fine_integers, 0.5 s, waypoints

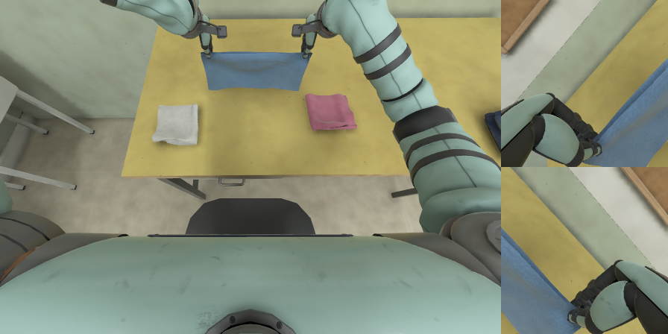R 589 -156 979, 6 0 -100, 100 -1 6, 0, tips 13 28 104, 18 39 104, 4 41 106. L 590 117 978, 7 0 -100, -100 1 -7, 0, tips 13 -28 104, 18 -40 105, 4 -41 106. Base. Head 0 63. Camera 127 -1 1324, 32 0 -95, 0 -100 0
58928,-15583,97857,21993,21812,694,0,1255,2821,10434,1795,3898,10445,365,4131,10647,58954,11749,97832,-21763,21962,-755,0,1302,-2832,10438,1814,-3985,10478,398,-4071,10551,0,0,0,-10,11004

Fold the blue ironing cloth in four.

55521,-15162,95630,21760,21685,1075,0,1741,6254,8625,1399,1738,9122,450,2616,9724,55522,12079,95699,-21713,21729,-1031,0,1703,-6305,8631,1373,-1635,9055,407,-2832,9795,-2,-12,-2,-18,10986
